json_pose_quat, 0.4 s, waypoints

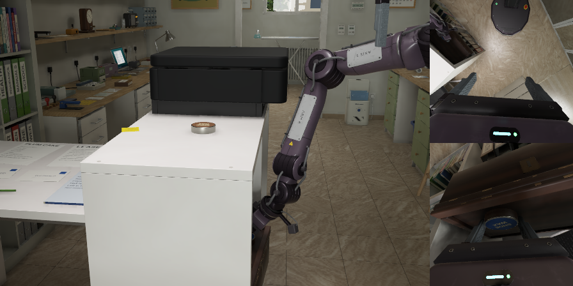R 361 -609 134, 27 -54 -80, 89 45 0, 70. L 437 -84 737, 0 0 -100, 0 100 0, 110. Camera 1180 370 789, -57 -78 -27, -81 59 0
{"right": {"position": [0.361, -0.609, 0.134], "rotation": [0.271, 0.495, 0.808, -0.167], "gripper": 0.070}, "left": {"position": [0.437, -0.084, 0.737], "rotation": [0.001, 0.000, -1.000, -0.002], "gripper": 0.110}}

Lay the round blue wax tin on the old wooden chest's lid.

{"right": {"position": [0.361, -0.609, 0.133], "rotation": [0.269, 0.495, 0.809, -0.168], "gripper": 0.097}, "left": {"position": [0.436, -0.083, 0.738], "rotation": [0.001, 0.000, -1.000, -0.001]}}
